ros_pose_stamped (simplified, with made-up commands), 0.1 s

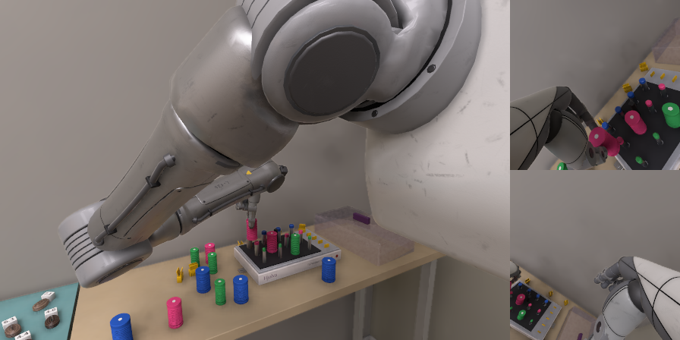R 486 -180 530, 0 0 -100, 100 0 0, 104, tips 9 -10 133, 25 112 135, 7 113 135, -11 113 131. L 582 69 157, 0 0 -100, -95 30 0, 13, tips 15 -30 134, 16 -73 135, 7 -47 70, -11 -45 62. Base. Camera -109 379 466, 88 -42 -21, -43 -90 -2
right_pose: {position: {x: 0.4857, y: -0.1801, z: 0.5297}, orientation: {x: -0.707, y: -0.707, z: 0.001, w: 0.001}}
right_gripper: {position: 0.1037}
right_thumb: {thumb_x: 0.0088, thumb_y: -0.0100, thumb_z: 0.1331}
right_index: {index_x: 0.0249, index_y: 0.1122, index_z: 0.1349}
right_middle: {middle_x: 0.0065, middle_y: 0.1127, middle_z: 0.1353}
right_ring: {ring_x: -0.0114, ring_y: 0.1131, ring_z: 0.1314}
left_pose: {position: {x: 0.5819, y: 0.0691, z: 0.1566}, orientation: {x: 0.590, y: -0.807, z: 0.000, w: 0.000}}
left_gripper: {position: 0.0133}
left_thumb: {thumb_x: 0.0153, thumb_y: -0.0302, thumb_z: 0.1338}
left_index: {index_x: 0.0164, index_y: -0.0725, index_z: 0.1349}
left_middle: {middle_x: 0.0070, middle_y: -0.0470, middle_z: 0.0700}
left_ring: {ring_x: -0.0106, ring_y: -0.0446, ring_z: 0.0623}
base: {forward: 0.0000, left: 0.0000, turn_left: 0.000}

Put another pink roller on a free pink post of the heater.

right_pose: {position: {x: 0.4851, y: -0.1804, z: 0.5298}, orientation: {x: -0.707, y: -0.707, z: 0.001, w: 0.000}}
left_pose: {position: {x: 0.5881, y: 0.0509, z: 0.1547}, orientation: {x: 0.590, y: -0.808, z: 0.001, w: -0.001}}
left_gripper: {position: 0.0000}
left_thumb: {thumb_x: 0.0152, thumb_y: -0.0399, thumb_z: 0.1316}
left_index: {index_x: 0.0175, index_y: -0.0624, index_z: 0.1329}
left_middle: {middle_x: 0.0070, middle_y: -0.0480, middle_z: 0.0680}
left_ring: {ring_x: -0.0106, ring_y: -0.0448, ring_z: 0.0611}
base: {forward: 0.0000, left: 0.0001, turn_left: 0.000}
